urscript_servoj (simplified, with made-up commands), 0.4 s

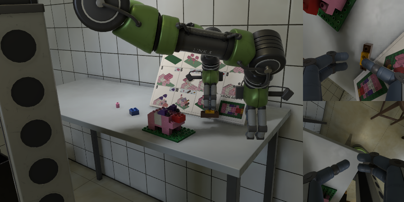R joints 29 -14 91 42 -72 91, 367 -297 816, 0 1 -100, -66 -75 0, 14, tips 0 -16 129, 12 15 130, -12 15 130. L joints -36 18 52 -24 -69 -89, 453 -51 796, -21 -21 -96, 65 70 -29, 25, tips 0 25 131, 12 -18 130, -12 -18 130. Torso joints 786. Base. Camera -187 -724 1138, 49 81 -31, 85 -53 -6
right: servoj([0.4979, -0.2400, 1.5797, 0.7256, -1.2539, 1.5878])
right: rq_move(227)
right: set_thumb([0.000, -0.016, 0.129])
right: set_index([0.012, 0.015, 0.130])
right: set_middle([-0.012, 0.015, 0.130])
left: servoj([-0.6351, 0.3172, 0.9048, -0.4269, -1.2118, -1.5465])
left: rq_move(204)
left: set_thumb([0.000, 0.025, 0.131])
left: set_index([0.012, -0.018, 0.130])
left: set_middle([-0.012, -0.018, 0.130])
set_torso([0.786])
set_base([0.000, 0.000, 0.0000])

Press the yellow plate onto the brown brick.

right: servoj([0.4976, -0.2394, 1.5785, 0.7256, -1.2531, 1.5878])
right: rq_move(228)
right: set_index([0.012, 0.015, 0.131])
left: servoj([-0.6359, 0.2668, 1.0901, -0.4083, -1.3367, -1.6043])
left: rq_move(209)
left: set_thumb([0.000, 0.021, 0.130])
set_base([0.000, 0.000, -0.0004])
